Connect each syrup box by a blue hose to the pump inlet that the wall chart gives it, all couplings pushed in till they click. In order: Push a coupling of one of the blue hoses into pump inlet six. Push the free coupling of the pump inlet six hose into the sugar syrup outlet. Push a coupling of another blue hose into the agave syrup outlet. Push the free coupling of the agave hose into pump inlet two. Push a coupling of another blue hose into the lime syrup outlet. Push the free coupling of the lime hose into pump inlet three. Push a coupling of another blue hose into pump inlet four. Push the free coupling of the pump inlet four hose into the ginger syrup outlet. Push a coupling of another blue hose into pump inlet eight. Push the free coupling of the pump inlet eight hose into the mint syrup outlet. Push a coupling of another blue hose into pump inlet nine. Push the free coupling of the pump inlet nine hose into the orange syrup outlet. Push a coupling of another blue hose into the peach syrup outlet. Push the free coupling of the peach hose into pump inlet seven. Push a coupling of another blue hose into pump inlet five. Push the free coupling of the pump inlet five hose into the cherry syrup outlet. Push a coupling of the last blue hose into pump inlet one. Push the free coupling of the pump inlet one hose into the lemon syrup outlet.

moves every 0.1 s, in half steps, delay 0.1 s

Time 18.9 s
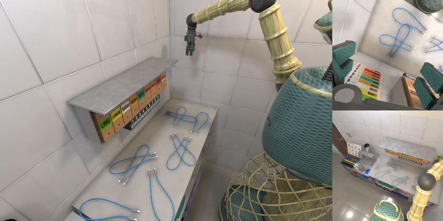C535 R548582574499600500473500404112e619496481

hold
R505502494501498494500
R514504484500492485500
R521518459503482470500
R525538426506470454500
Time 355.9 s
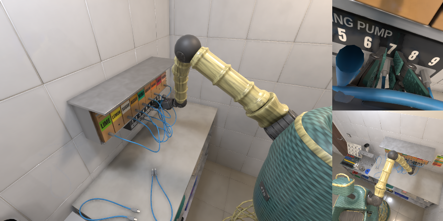C535 R477664511417536543546499589016e525538425

hold
hold
R501498498
hold
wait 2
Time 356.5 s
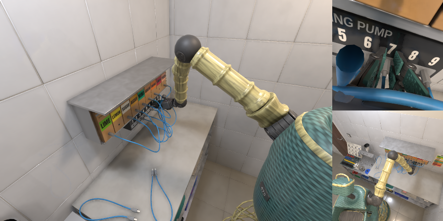C535 R477664511417536543546500589016e525539425

R501498498500500500516
hold
hold
hold
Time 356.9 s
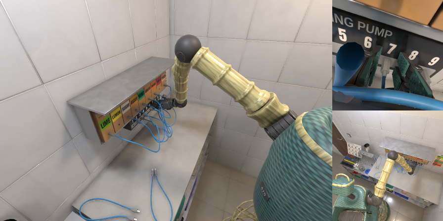C535 R477663511417536543546500589032e525539425

R501498498
R506496496
R509494495
R510494493
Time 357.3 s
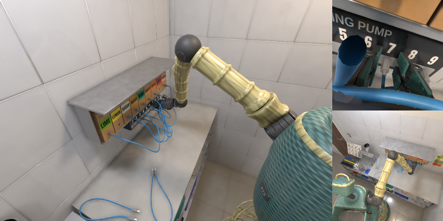C535 R478663510417536543546500589032e525538425

R509494491
R508494493
R510494493
R510494493
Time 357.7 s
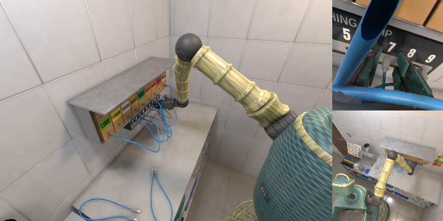C535 R480662509417536543546500589032e525537424

R510494493
R510494493
R510494493
R509496495
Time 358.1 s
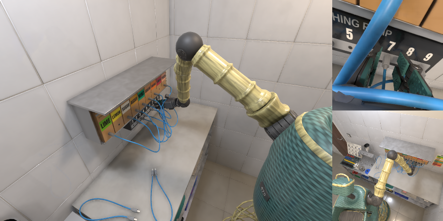C535 R483661508417536543546500589033e526535423

R511496496e508494506
R511496494
R510494493
R510494493
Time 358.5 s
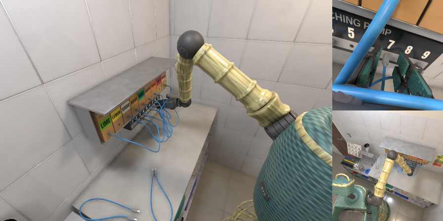C535 R485660507417536543546500589032e527534424

R510494493
R510496493
R510496493
R511496496
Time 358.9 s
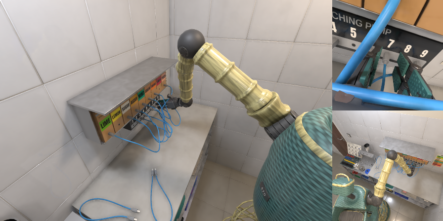C535 R487660506417536543546500589033e528533423

R511498496
R511500496
R511500496
R511498496
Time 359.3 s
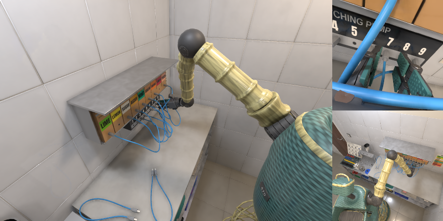C535 R489660505417536543546500589032e528533423

R511498494
R513498495
R512498497
R512500497e507496508
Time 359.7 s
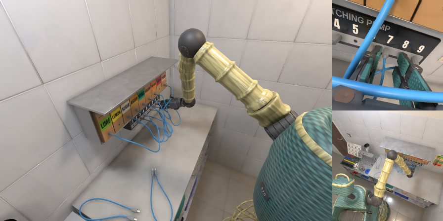C535 R492659504417536543546500589032e528532423

R511500496e506498507
R511498496e500502500
R511498496e494504495
R511498496e492506494
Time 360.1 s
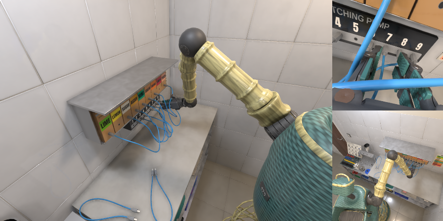C535 R494659504417536543546500589032e529532424

R511498496e493506492
R511500496e494506495
R511500496e494506495
R512498497e492506494
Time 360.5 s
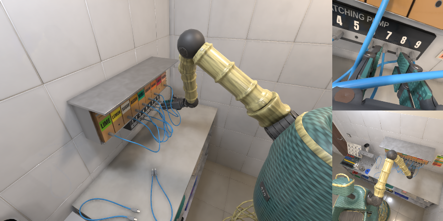C535 R496659503417536543546500589032e527533422

R512498497e492508494
R511498496e493506492
R511500496e495506496
R511500496
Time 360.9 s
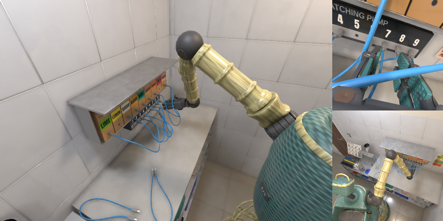C535 R499659503417536543546500589032e526534421

R511498496
R511498494
R511500494
R511500496
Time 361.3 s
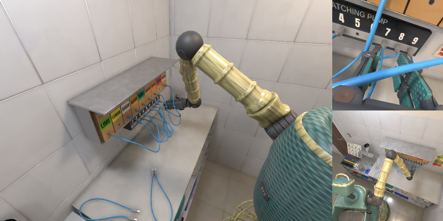C535 R501659502417536543546500589032e526534421

R512498497
R512498497
R511498496
R511500496
